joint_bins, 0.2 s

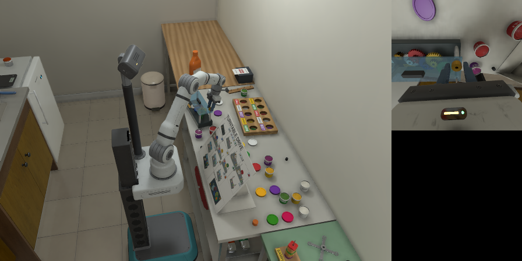R joints -44 36 83 7 72 -153, 447 410 152, -23 -5 -97, 25 -97 0, 34. Torso joints 606. Base. Camera -8 -1206 1462, 16 72 -67, 98 -20 1

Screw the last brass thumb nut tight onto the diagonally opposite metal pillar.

126 124 136 123 117 123 92 128 128 128 128
